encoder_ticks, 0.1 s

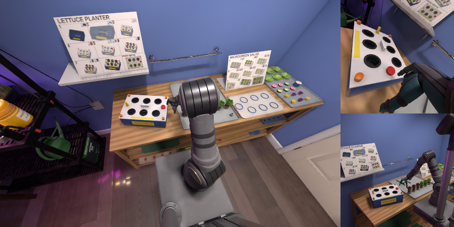R joints -21 23 -31 123 -95 -33 81, 478 27 901, -4 12 -99, 93 37 1, 53, tips 13 -5 104, 13 84 105, 5 37 62. Torso joints 555. Base. Head -13 55. Camera 10 142 1516, 56 -13 -82, -23 -97 0
1809,2304,1692,3448,972,1675,2974,53,13,-5,104,13,84,105,5,37,62,555,0,0,2048,1897,2671

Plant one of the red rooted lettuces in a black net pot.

1878,2346,1659,3400,939,1623,2923,52,13,-5,104,13,84,105,5,37,62,554,0,0,2048,1898,2671
